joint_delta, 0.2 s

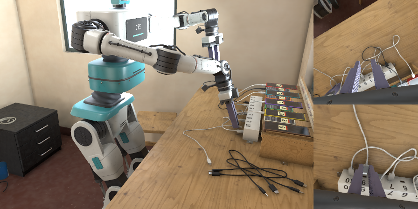R joints 77 -4 -99 58 64 -68 70, 584 54 34, 35 0 -94, 0 100 0, 15. L joints 87 68 -77 118 86 -93 30, 435 307 213, 18 0 -98, 33 94 6, 30. Torso joints 355. Base. Camera 663 -1071 557, -35 86 -37, 93 37 0

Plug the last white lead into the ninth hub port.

R500499501494501501495485 B500500500
